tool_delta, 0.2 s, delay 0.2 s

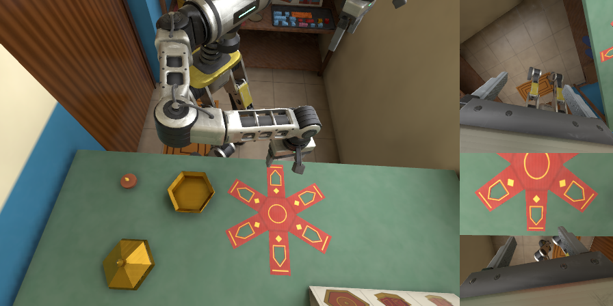R 186 628 301, 0 100 0, -98 0 -19, 84. L 366 438 642, 0 100 0, -68 0 -73, 110. Base. Camera 745, 3 89 46, 100 -3 0

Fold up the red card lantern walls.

R539510530500500525500 L500500500 B500500500
